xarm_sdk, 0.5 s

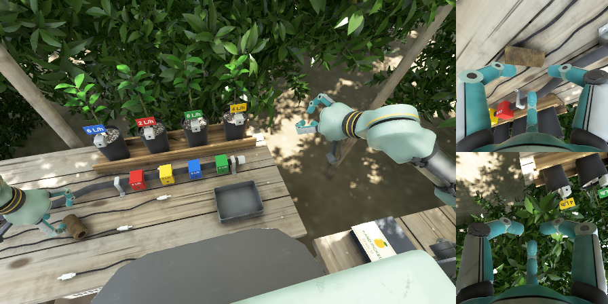R 488 -348 271, 81 14 -58, 32 71 62, 30, tips 0 -23 132, 20 11 132, -20 11 132. L 443 407 90, 17 -6 -98, 15 99 -4, 58, tips 0 37 138, 32 -18 138, -32 -18 139. Base. Camera 98 -17 684, 61 -15 -78, -23 -97 0
right.set_servo_cartesian([488.3, -347.5, 271.2, 132.7, 31.8, 125.8])
right.set_gripper_position(179)
right.move_thumb(0.0, -23.3, 132.5)
right.move_index(20.1, 11.0, 132.3)
right.move_middle(-19.7, 11.3, 132.2)
left.set_servo_cartesian([442.8, 406.8, 90.0, -177.7, 10.0, 171.6])
left.set_gripper_position(344)
left.move_thumb(0.0, 36.8, 138.5)
left.move_index(31.9, -18.3, 138.3)
left.move_middle(-31.7, -18.4, 138.7)
base.move(0.0, 0.0, 0.0)

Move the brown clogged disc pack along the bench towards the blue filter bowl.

right.set_servo_cartesian([488.2, -347.5, 271.3, 132.7, 31.8, 125.8])
right.move_thumb(0.0, -23.3, 132.0)
right.move_index(20.2, 11.0, 132.2)
right.move_middle(-19.8, 11.3, 132.1)
left.set_servo_cartesian([453.1, 415.9, 92.9, -176.4, 3.8, 146.8])
left.set_gripper_position(347)
left.move_thumb(0.0, 37.2, 138.6)
left.move_index(32.6, -18.2, 138.3)
left.move_middle(-32.2, -18.4, 138.9)
